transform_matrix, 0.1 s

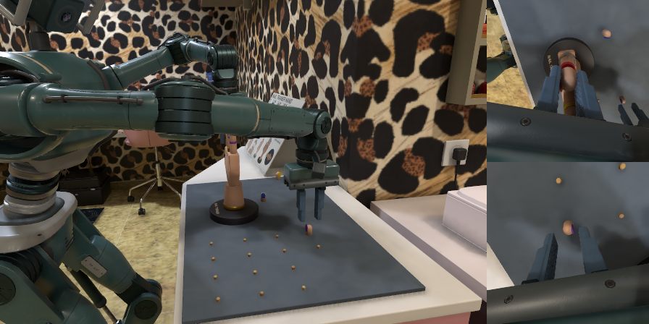R 598 -184 60, 0 0 -100, -100 -3 0, 28. L 441 25 201, 3 -1 -100, 94 -34 3, 18. Base. Camera 355 -815 386, 14 95 -29, 99 -16 -3
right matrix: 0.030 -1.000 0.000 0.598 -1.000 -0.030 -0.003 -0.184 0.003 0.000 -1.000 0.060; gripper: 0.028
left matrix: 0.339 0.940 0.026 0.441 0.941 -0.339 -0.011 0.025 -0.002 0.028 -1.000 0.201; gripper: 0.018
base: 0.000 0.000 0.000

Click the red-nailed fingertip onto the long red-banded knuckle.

left matrix: 0.339 0.940 0.025 0.441 0.941 -0.339 -0.010 0.025 -0.001 0.027 -1.000 0.194; gripper: 0.000
